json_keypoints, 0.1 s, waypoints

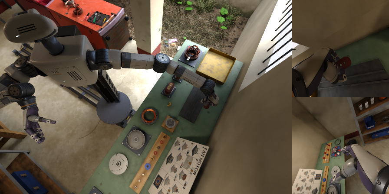R 454 -52 445, 53 73 -43, 66 -67 -33, 96, tips 15 -12 123, 21 106 124, 4 106 125, -13 107 122, -28 104 102. L 292 882 134, -6 -15 -99, -38 -91 16, 18, tips 18 -23 109, 17 -68 108, 6 -45 63, -10 -43 56, -22 -42 51. Base. Camera 590 453 1082, -39 -1 -92, 8 100 -5
{"right": {"points": [391.0, -139.7, 497.5, 416.1, -13.1, 464.3, 492.9, -91.3, 426.5], "thumb": [14.9, -12.0, 123.1], "index": [21.1, 105.6, 124.2], "middle": [3.9, 106.3, 125.3], "ring": [-12.5, 106.7, 121.6], "little": [-28.1, 104.4, 102.2]}, "left": {"points": [299.7, 899.8, 252.4, 285.0, 864.6, 137.0, 299.5, 899.2, 130.9], "thumb": [17.9, -23.4, 109.3], "index": [17.0, -68.4, 108.0], "middle": [6.3, -44.6, 62.8], "ring": [-9.9, -42.9, 55.9], "little": [-21.7, -41.6, 51.3]}, "base": [0.0, 0.0, 0.000]}

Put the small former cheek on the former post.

{"right": {"points": [390.9, -139.8, 497.9, 415.9, -13.2, 464.7, 492.7, -91.4, 426.9]}, "left": {"points": [282.9, 877.9, 255.5, 271.0, 849.5, 138.9, 279.9, 870.6, 135.2], "thumb": [19.8, -48.6, 92.7], "index": [20.7, -47.4, 98.5], "middle": [6.3, -44.6, 62.7], "ring": [-10.0, -43.2, 55.7], "little": [-21.0, -40.7, 52.0]}, "base": [-0.1, -0.1, 0.000]}
